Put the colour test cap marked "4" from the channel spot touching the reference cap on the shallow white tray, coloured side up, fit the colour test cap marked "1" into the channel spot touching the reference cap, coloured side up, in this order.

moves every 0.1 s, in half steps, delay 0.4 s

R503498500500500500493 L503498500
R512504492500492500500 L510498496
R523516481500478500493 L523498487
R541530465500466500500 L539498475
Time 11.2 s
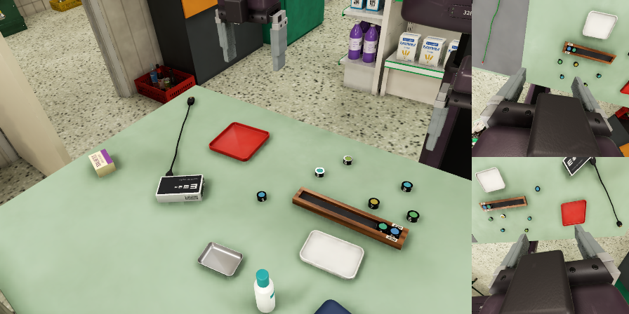C540 R502573400500600501417500556094e550469420 L575590342500600500418500557094e616479361

R556544448500460500493 L554498464
R565552440499458501500 L561500460
R566554439499456501493 L564500460
R566552442500454500500 L562498459
R566552442499454499494 L564498460
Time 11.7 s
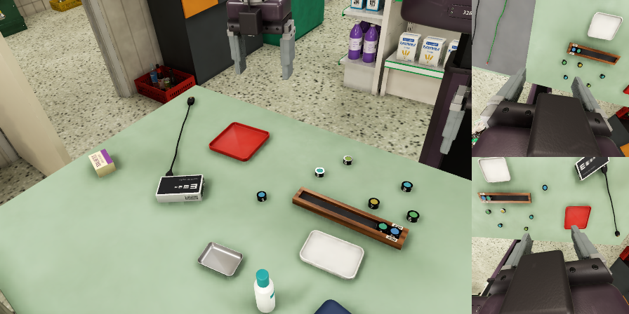C540 R508578395500600501409500541073e551470417 L580590338500600500418500557094e618478359

R565554440497456500500 L558498463
R566554439497456500493 L554498467
R565554440497456500500 L541498473
R566554439497456500493 L528500483
R565554440499456499500 L516500494
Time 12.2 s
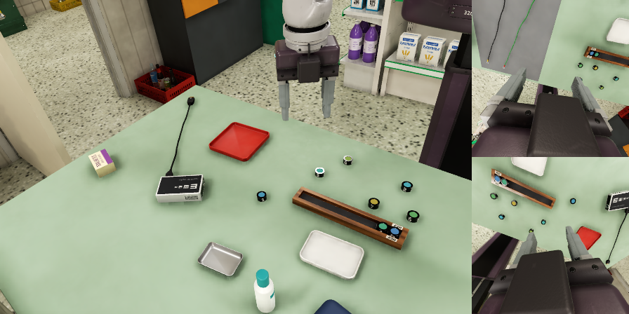C540 R524593379500600501400500501061e553477405 L596590328500600500418500557094e626475352

R565554440499454499493 L507498499
R563556442497454500500 L503498500
R562562443497456500500
R551570453497456500500
R538578465497456500500
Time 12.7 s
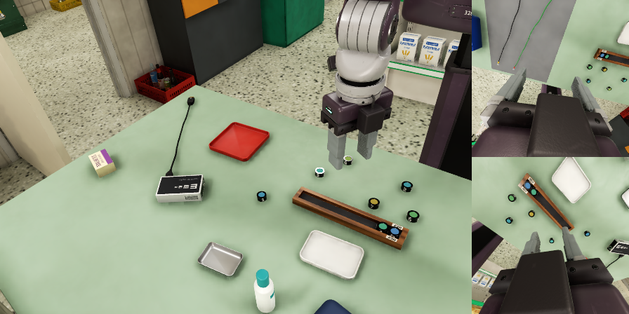C540 R541607363500600501407501462039e558487390 L604591322500600500418500557094e631474348

R522570480497462500500
R510550493497470500500
R501530499497480500500
R501518501
R500510500
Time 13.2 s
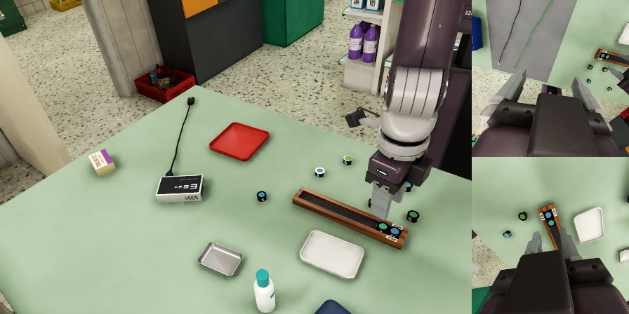C540 R554626351500600501430501429040e565503376 L604591322500600500418500557094e631474348

R500504500
hold
R501500501
hold
hold
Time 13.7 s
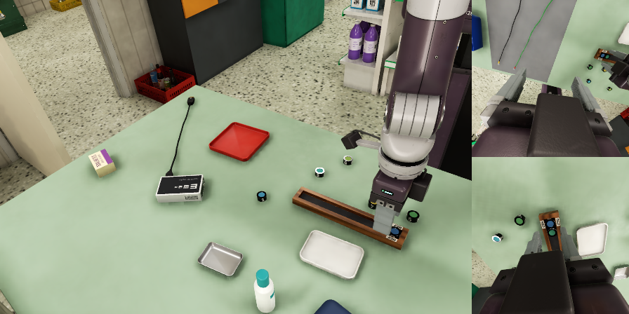C540 R554633350500600500439500421040e565511374 L604590322500600500418500557094e631474348

hold
hold
hold
R501496504 L503496503
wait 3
R501498501500500500491
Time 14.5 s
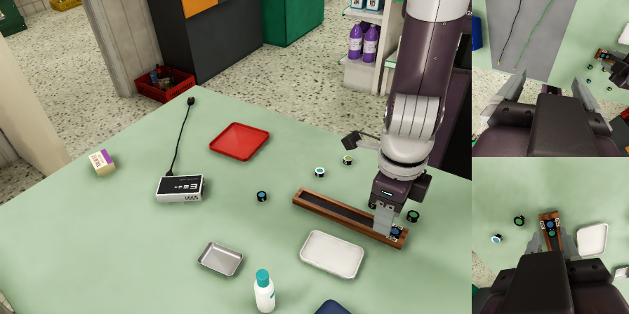C540 R554633350500600500439500421040e565511374 L604590322500600500418500557094e631474348

R500500500
R496504501500498500500
R494508503
R494508503
R496508501
R499508501
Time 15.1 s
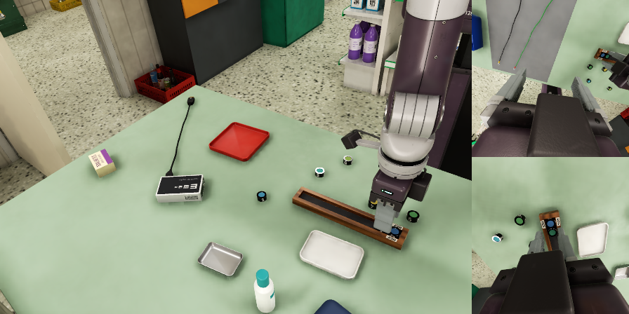C540 R554633350500600500439500421031e565511374 L604590322500600500418500557094e631474348

R501506501
R501504501
R501502501
R501502501
R501502501
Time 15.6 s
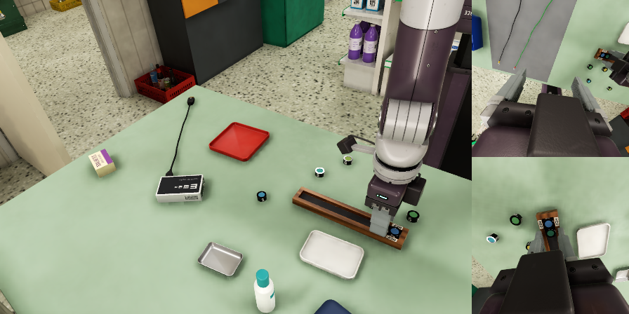C540 R553635350500600500439500420031e564514373 L604590322500600500418500557094e631474348

R501502501
R501502501
R501498501
hold
hold
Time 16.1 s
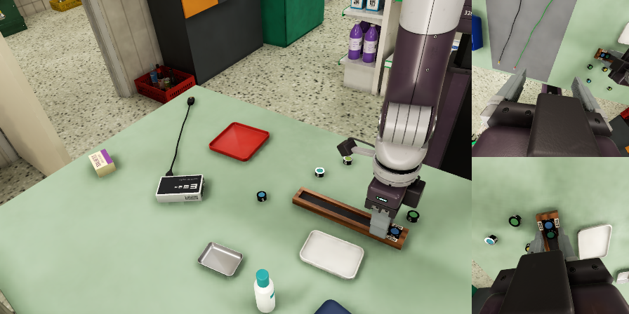C540 R553637350500600500439500420031e564515373 L604590322500600500418500557094e631474348

hold
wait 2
R500498500
R500498500500500500483
hold
hold
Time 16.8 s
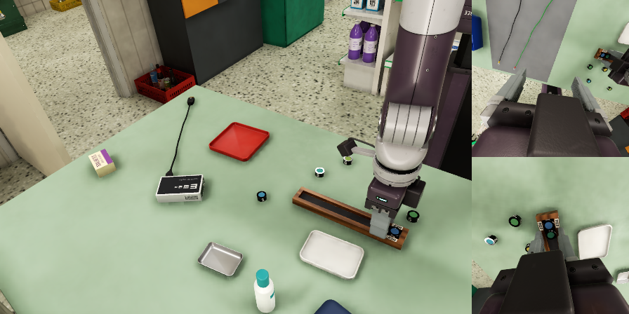C540 R553637350500600500439500420031e564515373 L604590322500600500418500557094e631474348

hold
R501496501
R501486501
R499474499
R483464494
R462462486
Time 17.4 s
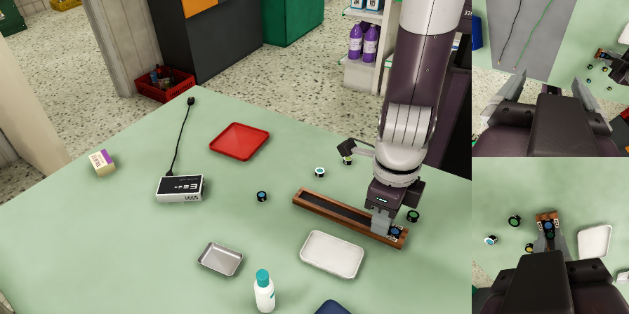C540 R553637350500600500439500420020e564515373 L604590322500600500418500557094e631474348

R439472475
R422488469
R411500465
R415510467
R440522476
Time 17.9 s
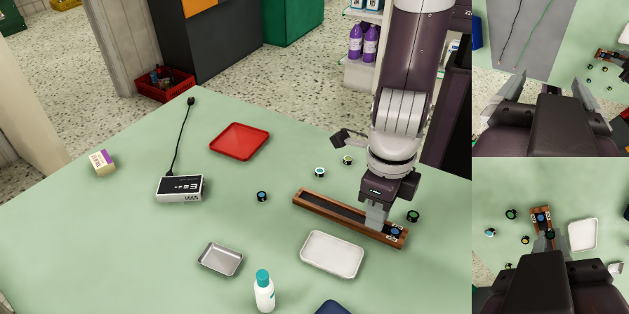C540 R547629348500600500439500420020e562510375 L604590322500600500418500557094e631474348

R469528490
R489524497
R500516500
R503508500
R501504501
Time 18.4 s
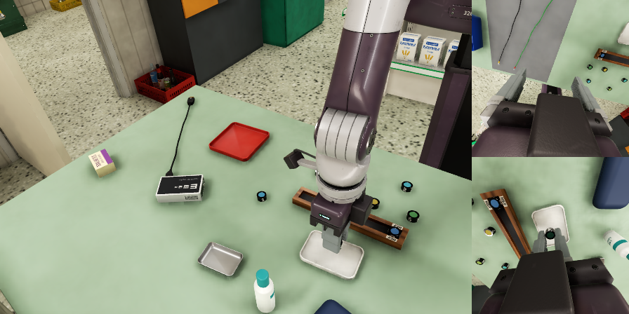C540 R528632340501600501439501421020e552519375 L604590322500600500418500557094e632474348

hold
hold
hold
R501500501
R501502501
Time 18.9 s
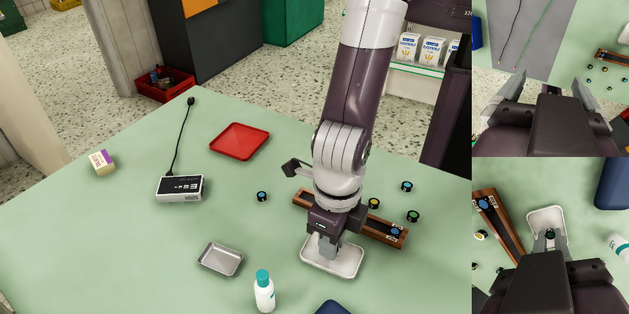C540 R527636340500600500439500421020e551523375 L604590322500600500418500557094e631474348

R501506501
R503506500
R501506501
hold
R501502501
hold
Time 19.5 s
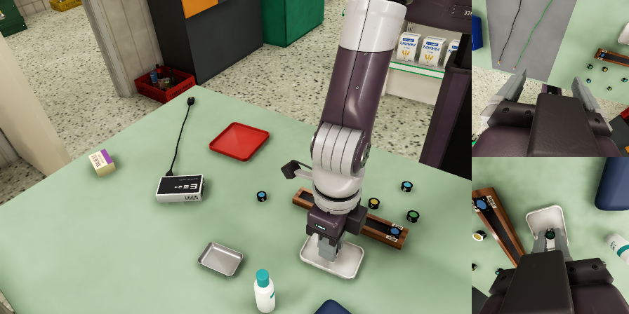C540 R527637340500600500439500421020e551524375 L604590322500600500418500557094e632474348

R501502501
R501498501
hold
hold
hold
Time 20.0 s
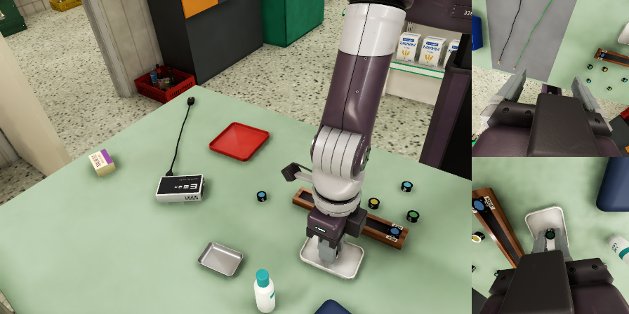C540 R527638340500600500439500421020e551525375 L604590322500600500418500557094e632474348

hold
hold
R501498501500500500511
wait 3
R501496501
R501486501
R501474504
R491464517
R477460534
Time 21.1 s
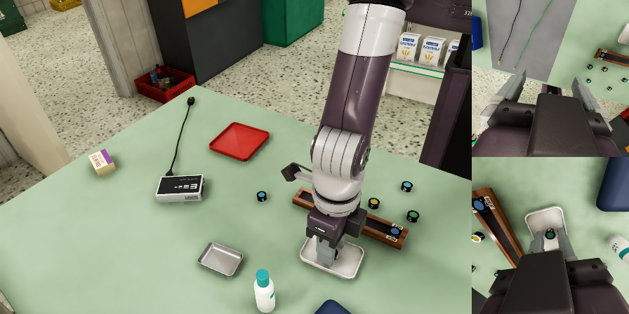C540 R527638340500600500439500421031e551525375 L604590322500600500418500557094e632474348

R461472555
R451486570
R445494578
R445496578
R445498578501498501500
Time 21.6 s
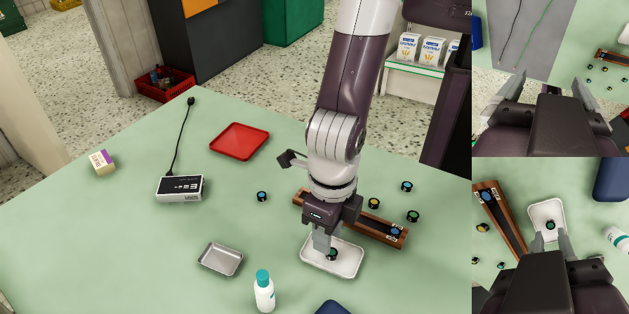C540 R525631343500600500439500421031e549518377 L604590322500600500418500557094e631474348

R446498580
R444500581
R447504576
R460510556
R476516536
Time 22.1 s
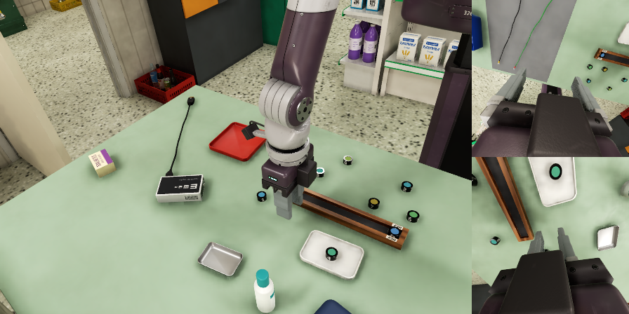C540 R511629362500600500440500420031e539514388 L604590322500600500418500557094e632474348

R491518517
R497516506
R501508501
R503502500
hold
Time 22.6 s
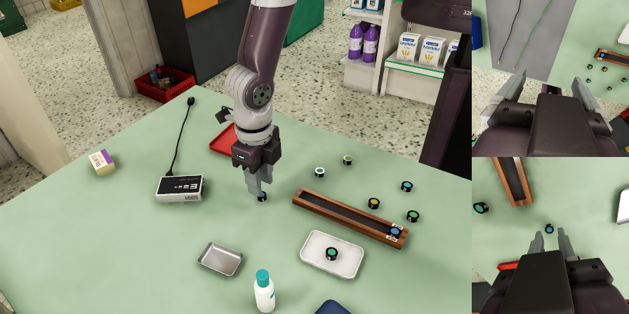C540 R499632379500600500440500420031e531516398 L604590322500600500418500557094e632474348

hold
hold
hold
hold
hold
